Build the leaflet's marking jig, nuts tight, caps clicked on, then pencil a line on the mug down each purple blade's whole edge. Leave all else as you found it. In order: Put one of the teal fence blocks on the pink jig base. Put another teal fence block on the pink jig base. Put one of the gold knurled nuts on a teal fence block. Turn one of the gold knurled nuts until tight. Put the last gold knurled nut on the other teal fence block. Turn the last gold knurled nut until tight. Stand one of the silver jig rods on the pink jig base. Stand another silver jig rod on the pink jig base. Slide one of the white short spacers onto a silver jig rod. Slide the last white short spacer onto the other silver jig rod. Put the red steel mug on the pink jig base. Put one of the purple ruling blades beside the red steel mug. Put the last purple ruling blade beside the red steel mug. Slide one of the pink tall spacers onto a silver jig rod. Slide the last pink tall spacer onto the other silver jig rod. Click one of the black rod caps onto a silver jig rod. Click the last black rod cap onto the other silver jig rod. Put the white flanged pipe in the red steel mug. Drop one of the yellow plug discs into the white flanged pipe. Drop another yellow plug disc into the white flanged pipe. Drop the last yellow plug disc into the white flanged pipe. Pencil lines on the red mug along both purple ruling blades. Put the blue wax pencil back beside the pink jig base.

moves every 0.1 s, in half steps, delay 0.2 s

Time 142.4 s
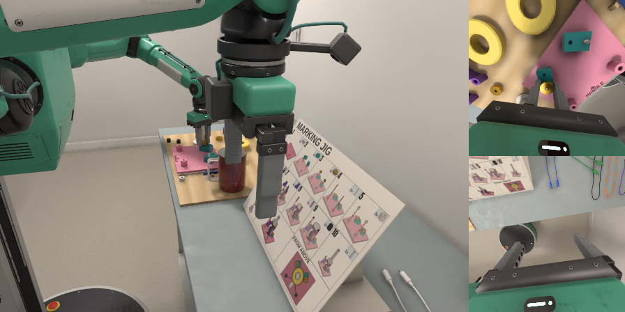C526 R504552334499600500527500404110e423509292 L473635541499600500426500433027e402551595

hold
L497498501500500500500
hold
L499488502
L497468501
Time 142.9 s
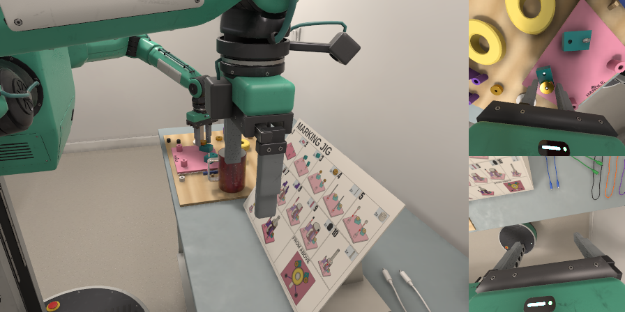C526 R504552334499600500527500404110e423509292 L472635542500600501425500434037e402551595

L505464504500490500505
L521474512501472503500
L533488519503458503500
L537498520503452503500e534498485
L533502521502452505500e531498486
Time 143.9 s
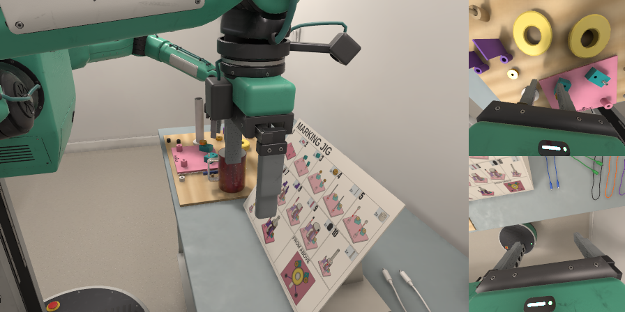C526 R504551334499600500527501404110e422509292 L485629552492600501487500401042e409549592

L506506562499416508500
L496500561497422507500
L490498554496436505500
L490498539497454503500
L491504524499472502500
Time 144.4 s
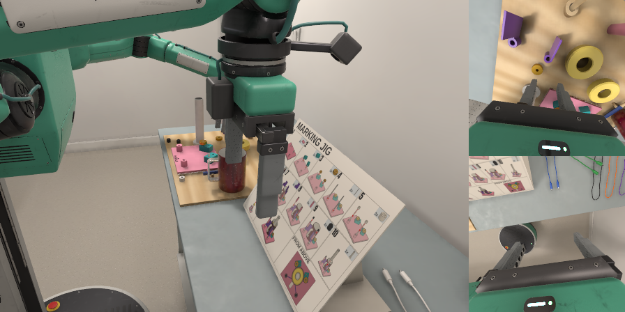C526 R504551335499600500527500404110e422509292 L487630568487599491559500419042e407551593

L494518515499484502500
L496526509500490500500
L497522503
L497514501
hold
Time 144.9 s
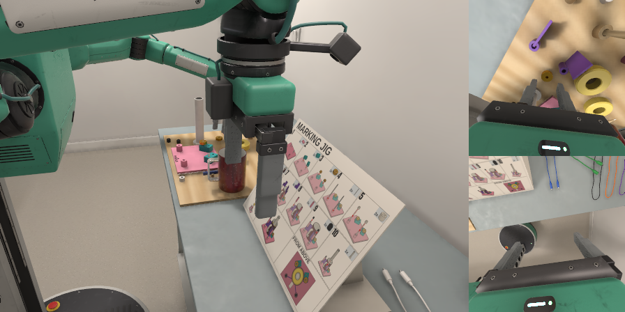C526 R504552335499600500527500404110e422509292 L486635572487598488571501430042e405553593

hold
hold
L498512499
L496524499
L496528499
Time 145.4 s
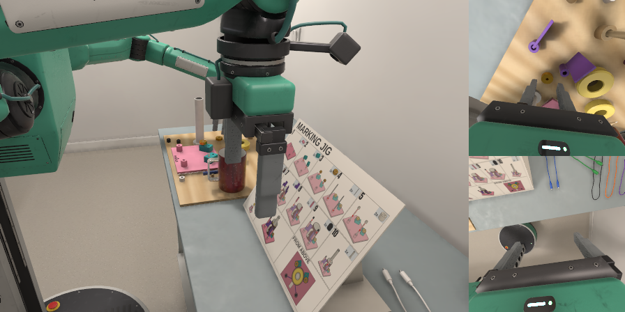C526 R504551334499600500527500404110e422509292 L486637572488599488571500430042e405554593

L498524499498500499500
L498518499
L497510501
L497504501
hold
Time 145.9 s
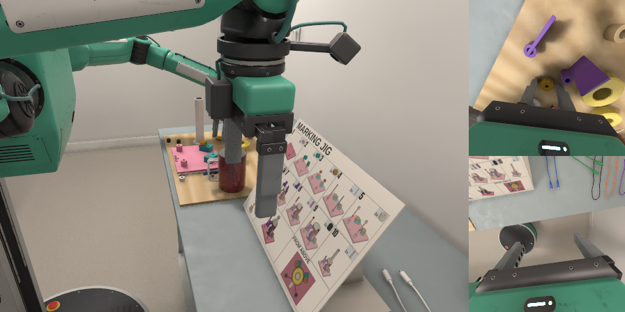C526 R504551335499600500527500404110e422509292 L486643572488598487571500429042e406557593

L498498499
L498498499500500500477
hold
hold
hold
hold
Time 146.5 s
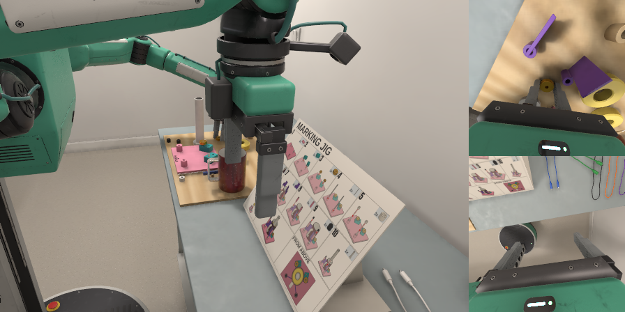C526 R504552334499600500527500404110e422509292 L486643572488598487571500429027e406557593

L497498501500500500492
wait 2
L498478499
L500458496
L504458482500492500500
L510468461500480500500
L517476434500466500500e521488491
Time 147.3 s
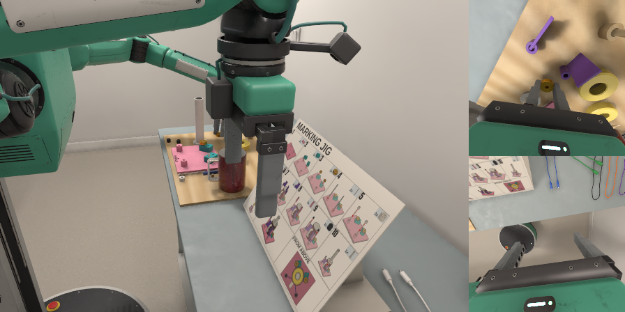C526 R504551335499600500527500404110e422509292 L487637570488598487573500431026e405555593

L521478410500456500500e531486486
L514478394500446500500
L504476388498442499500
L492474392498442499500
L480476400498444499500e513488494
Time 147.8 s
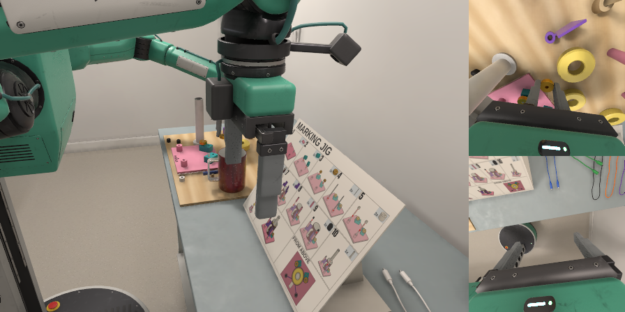C526 R504552334499600500527500404110e422509292 L491631546494599484595500469026e411552591

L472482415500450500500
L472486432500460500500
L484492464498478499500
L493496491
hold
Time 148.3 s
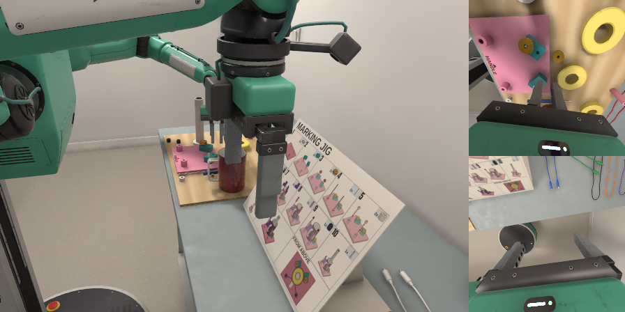C526 R504552334499600500527500404110e422510292 L486626525502599483600500508018e413550590

hold
L500502506503522499517
L501504513506548500500
L501506520509566499500
L502506522509576499500e516494491
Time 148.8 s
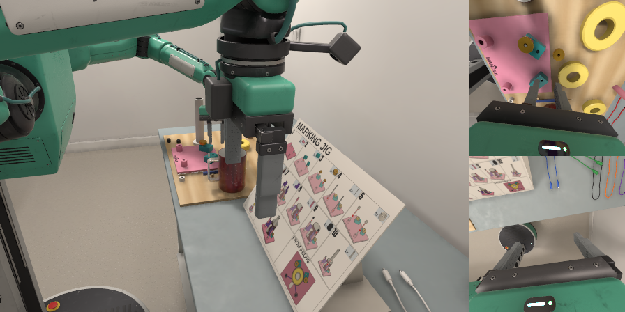C526 R504552334499600500527500404110e422510292 L486627526499599485600500491035e414550589

L503506525508580497500e519494488
L506506524508582495500e511498493
L506508524509582493500e508498495
L506508524507580492500
L507506522505574493500
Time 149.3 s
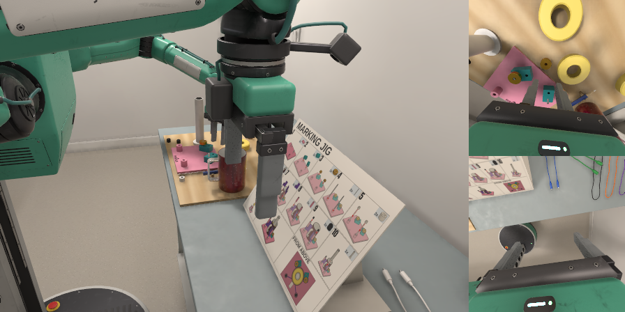C526 R504552334499600500527500404110e422510292 L488629533495600496566500425035e417550587

L506508519505566493500
L503516514504548495500
L501524509501528496500
L500522504501512498500
L499516502
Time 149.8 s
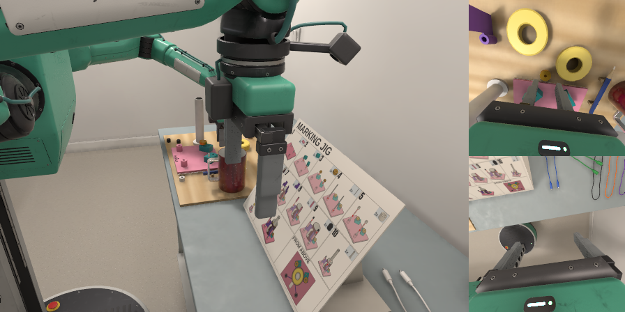C526 R504552334499600500527500404110e422510292 L489633537499600500519500402035e416551588

hold
L497500501
hold
hold
L499512504498510499500e506502496
L502526507498518499500
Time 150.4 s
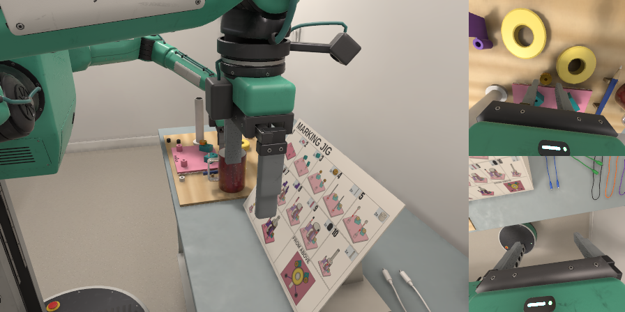C526 R504552334499600500527500404110e422510292 L489636537499600501518501402035e417552587

L500530504500516500500
L499528502500508500500
L499518502
L497510501
hold
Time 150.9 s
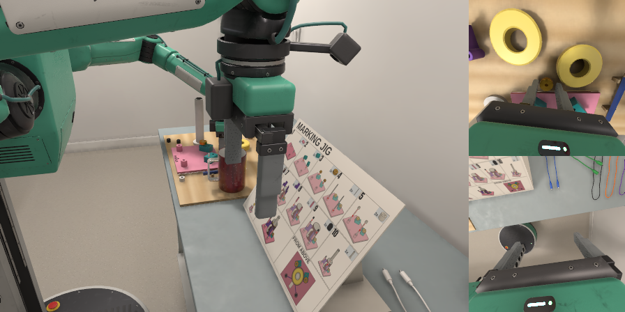C526 R504552334499600500527500404110e422510292 L490642538499600500507500400035e418555587

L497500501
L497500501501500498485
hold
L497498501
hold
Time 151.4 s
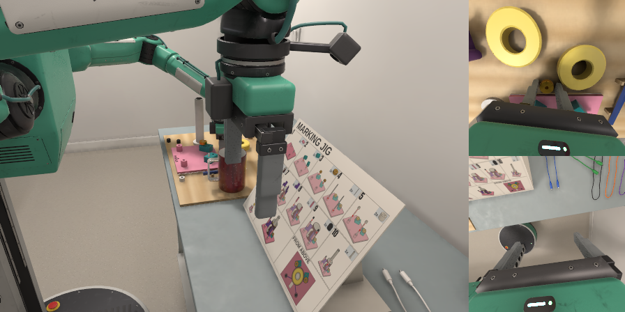C526 R504552334499600500527500404110e422510292 L490644538500600500507500400027e418555587

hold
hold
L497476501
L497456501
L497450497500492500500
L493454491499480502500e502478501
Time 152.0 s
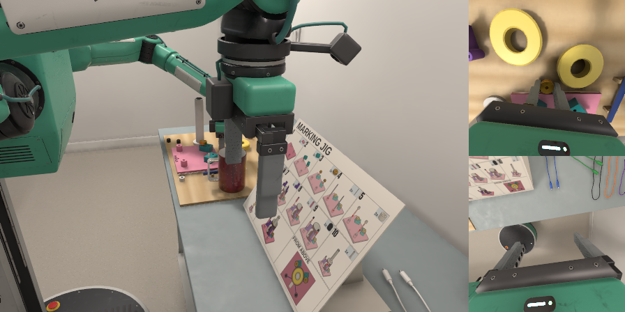C526 R504552334499600500527500404110e422510292 L490639538500600500507500400028e417554587

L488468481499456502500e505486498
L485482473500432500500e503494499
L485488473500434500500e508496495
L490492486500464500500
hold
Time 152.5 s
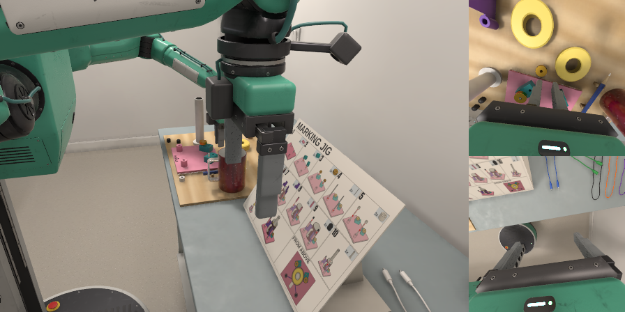C526 R504552334499600500527500404110e422510292 L487631533500600500549501413020e417550587

hold
L503502516500526500521
L508506529500554500500
L511510534500562500500
L510514531498556499500
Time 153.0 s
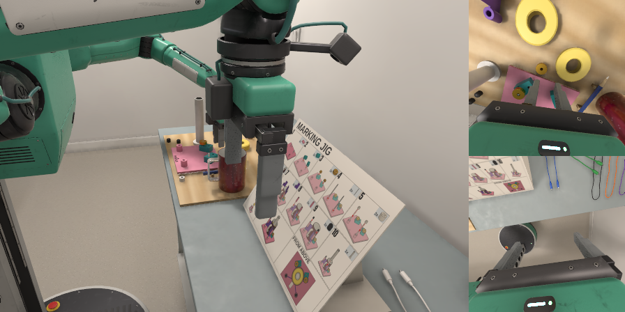C526 R504552334499600500527500404110e422510292 L488632535499600500535501406041e416550588

L506516519498534499500e500502500
L501516509500512500500
L497508501
hold
hold
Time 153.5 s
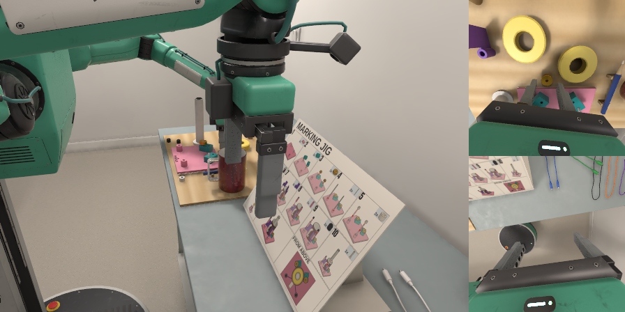C526 R504552334499600500527500404110e422510292 L490636539499600500508500400041e416552588

hold
L497512501
L497526501500498500500
L497532501
L498528499501498498500
L498520499
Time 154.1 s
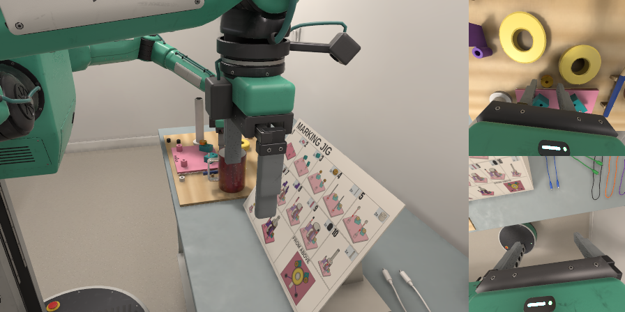C526 R504552334499600500527500404110e422510292 L490640539499600500509500400041e417554587

L498510499500498500500
L497504501
hold
L497498501501500498477
hold
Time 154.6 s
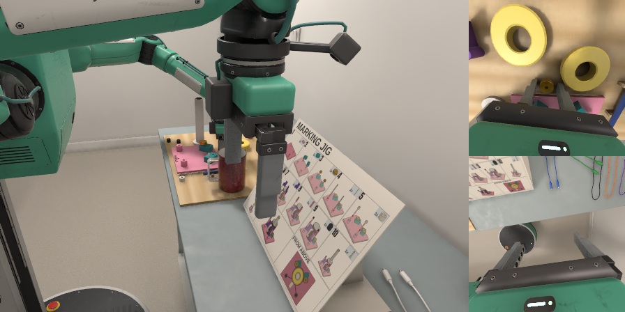C526 R504552334499600500527500404110e422510292 L490644539499600500511500401041e417556587

L497498501500500500500
hold
hold
L500498500500500500492
hold
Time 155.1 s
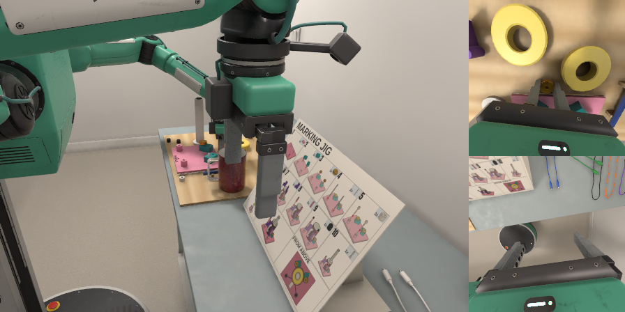C526 R504552334499600500527500404110e422510292 L490644539500600500511501401026e417556587

hold
hold
L497486501
L497474501
L497474501
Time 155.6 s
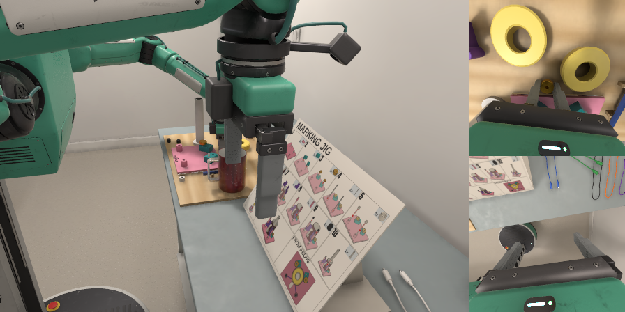C526 R504552334499600500527500404110e422510292 L490643539499600501511501401026e417555587

L496480500
L497488501
hold
hold
hold
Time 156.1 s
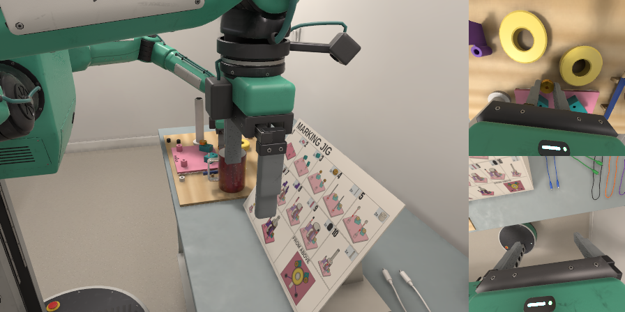C526 R504552334499600500527500404110e422510292 L490639539499600501511501401026e416554588

L497476501
L496454499e497478503
L492452488e499472502
L485460473500502500500
L475472452
L468480437
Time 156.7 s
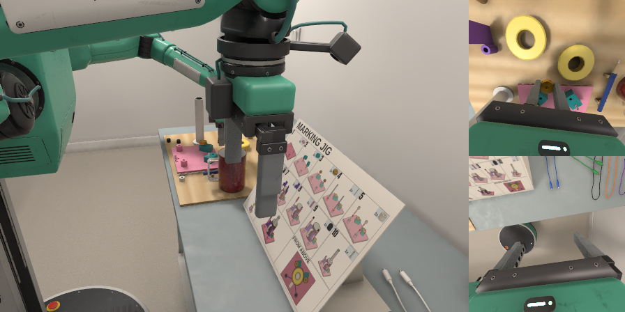C526 R504552334499600500527500404110e422510292 L489631537500600501511501401026e416549588

L468488437500502500500
L475490448
L481492461
L483494470
L486496475
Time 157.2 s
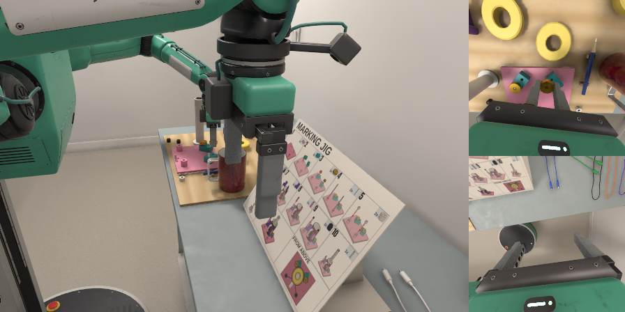C526 R504552334499600500527500404110e422510292 L482626522500600501509501400026e419548586

L487498478
L490506488
L495512496
L497510501
hold
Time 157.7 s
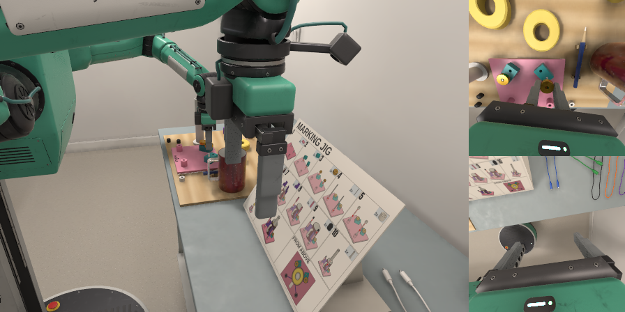C526 R504552334499600500527500404110e422510292 L479627516500600501509501400026e421549585

hold
hold
L497510501500502500500
L497524501e506508496
L497528501e506508496
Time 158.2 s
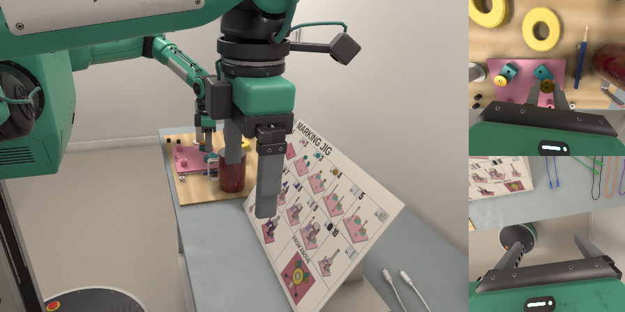C526 R504552334499600500527500404110e422510292 L479629516499600501509501400026e421550585

L499520502
L497512501
hold
hold
hold
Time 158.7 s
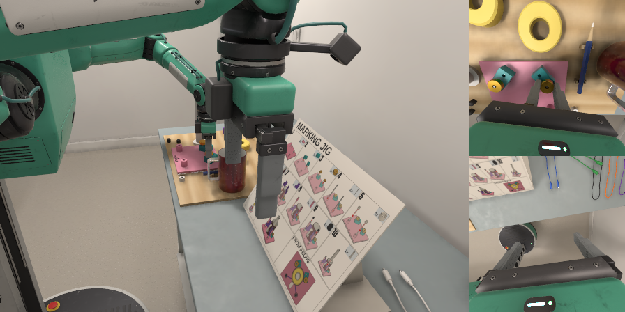C526 R504552334499600500527500404110e422510292 L479634516499600501508501400026e422551584

L497500501500544500500
L497500501500586500500
L499500502500600500500e506492496
L499500502500602500500
L499500502500602500500
L499500502500602500500e506492496
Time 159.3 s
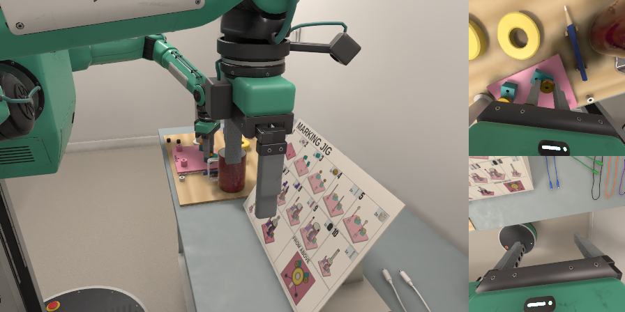C526 R504551334499600500527500404110e422510292 L479634517500600501449500414026e422550584

L499500502501602498500
L499500502501602498500
L499500502503602499500e508494497
L499500502503604499500
L500500500501604498500e503492497
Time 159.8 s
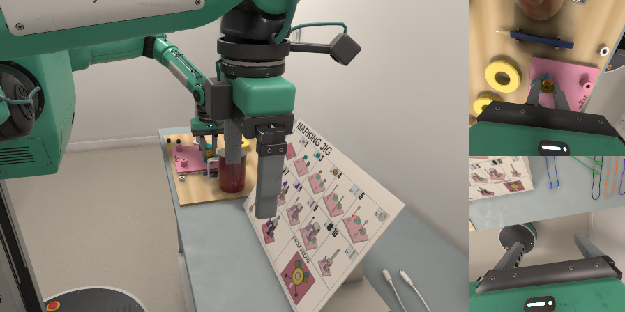C526 R504552334499600500527500404110e422510292 L479634517500600500400500493026e422548584

L500500500500602500500
L500500500500602500500
L498500499501602498500e503494497
L498500499501602498500
L498500499500596500500
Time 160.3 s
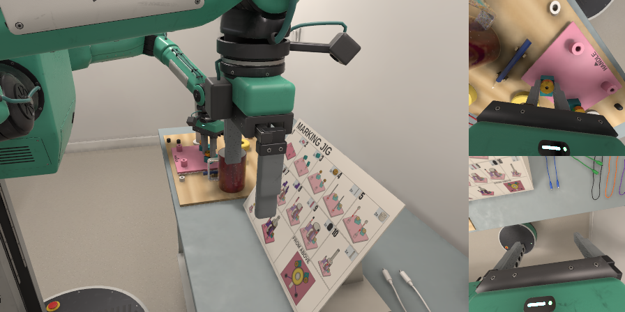C526 R504552334499600500527500404110e422510292 L480634517501600500439500579026e423546583

L498500499500560500500
hold
hold
hold
L497500501500500500510
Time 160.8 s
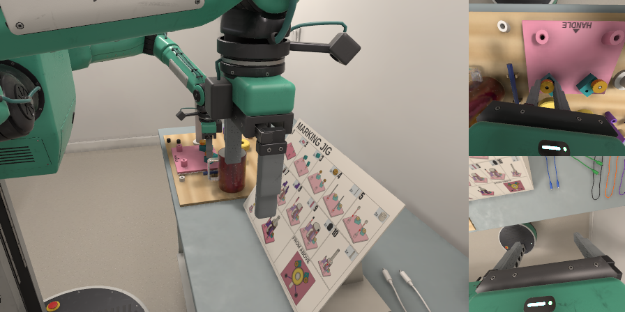C526 R504552334499600500527500404110e422510292 L480634516501600500491500600026e423546583

hold
hold
hold
L497498501500472500500e503494499
L497498501500426500500
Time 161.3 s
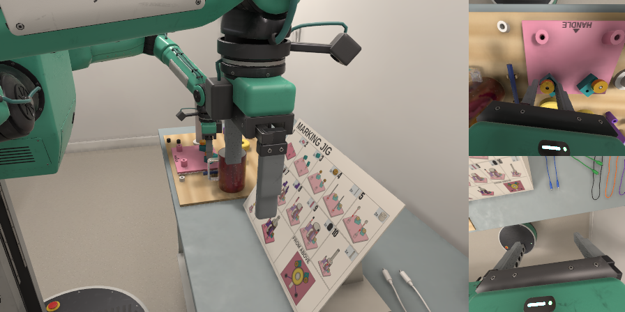C526 R504552334499600500527500404110e422510292 L480634516501600500491500600036e423546583

L499498502498396499500
L497498501498386499500e497508501
L497498503500384500500
L497496501500384500500e503506499
L496498500500384500500
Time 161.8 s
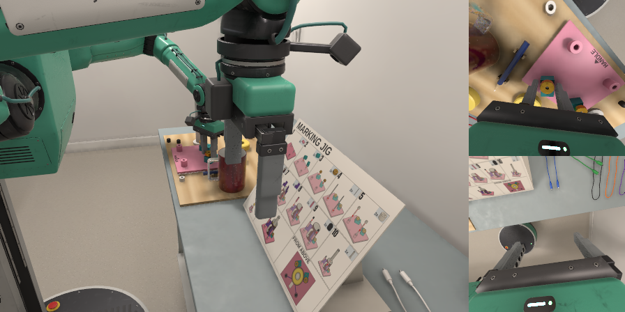C526 R504552334499600500527500404110e422510292 L480634517501600500415500553036e423547583

L496498500500384500500e503506499
L497498501498384499500
L497498501498386499500e500506500
L497500501500386500500
L498498499500384500500
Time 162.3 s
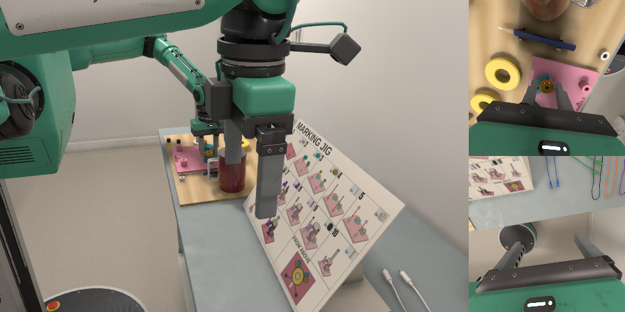C526 R504552334499600500527500404110e422510292 L479634517500600501414501448036e422549584

L497498501498384499500e501510498
L497500503498384499500
L497500501498384499500e500506500
L497500501498384499500
L498496499500384500500
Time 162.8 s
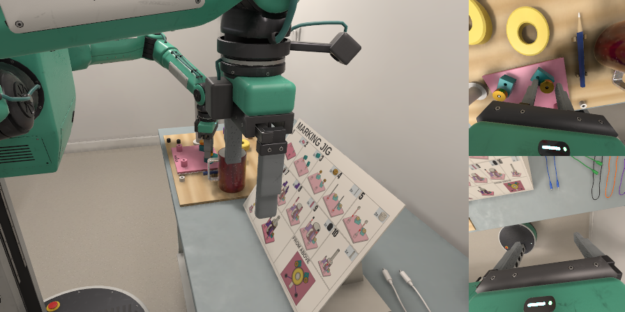C526 R504552334499600500527500404110e422510292 L479634517500600500508501400036e422551584

L497498501499386502500e500506500
L497500501498386499500
L497498501498384499500
L497498501498384499500e498512499
L499500502500384500500
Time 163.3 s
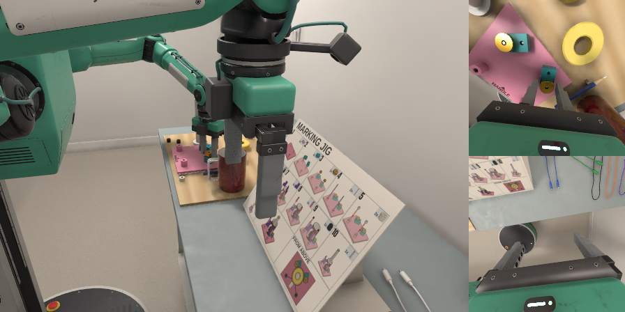C526 R504552334499600500527500404110e422510292 L479634516499600499592500462036e421554585

L499500502500412500484
L497500501500458500500
hold
hold
L497498501500526500493e502490501
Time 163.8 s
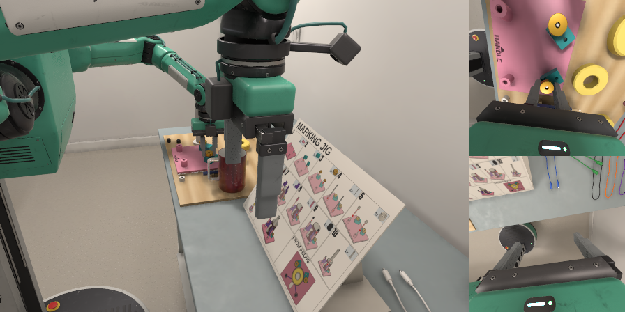C526 R504552334499600500527500404110e422510292 L479634516499600499597501524027e420556585

L497498501501574498504
L497498501501606498500
L497498501500614500500e505488498
L497498501500614500500
L497498501500614500500
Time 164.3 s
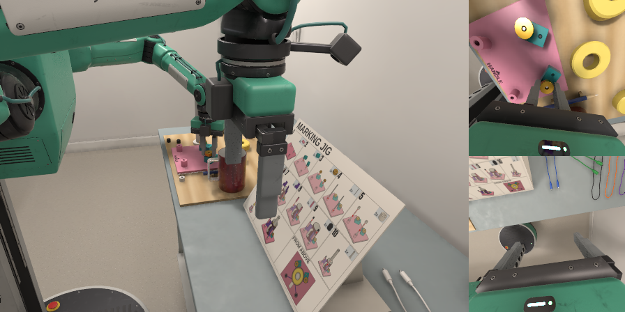C526 R504552334499600500527500404110e422510292 L479634516499600499590500456027e421553585

L497498501500614500500e505488498
L497498501500614500500
L497498501503616499500
L497498501501616498500e506490496
L497498501500614500500
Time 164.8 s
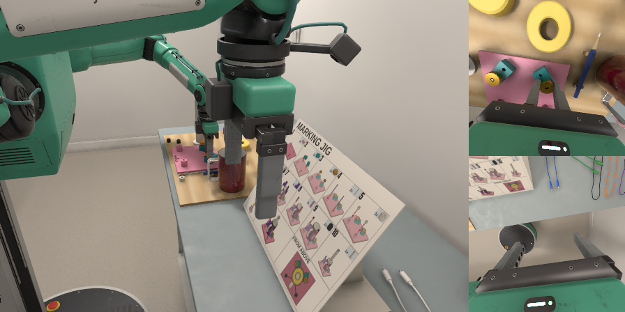C526 R504552334499600500527500404110e422510292 L479634516500600500502500400027e422551584

L497498501502614501500
L497498501502614501500e506494496
L497498501503616499500
L498498499501616498500e505488498
L498498499500614500500
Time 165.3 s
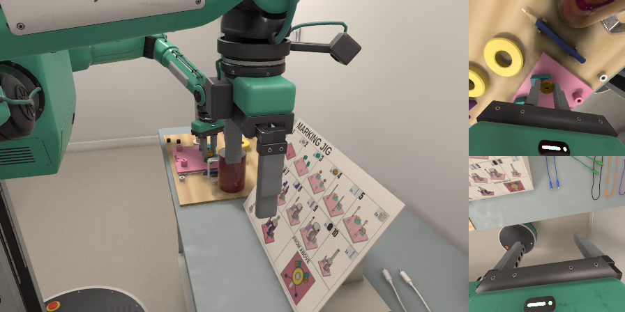C526 R504551334499600500527500404110e422510292 L479634516500600501412500452027e422549584

L497498501500614500500
L497498501501616498500e500492500
L497498501501616498500
L498498499500614500500
L498498499500614500500e503492497
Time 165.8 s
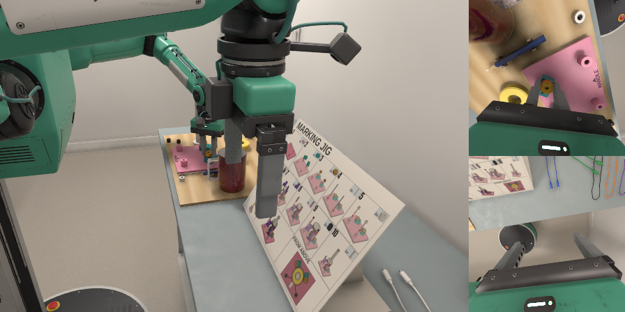C526 R504552334499600500527500404110e422510292 L479634516501600500418500557027e423547583

L498498499501616498500
L497498501501588498500
L497498501500542500500
hold
hold
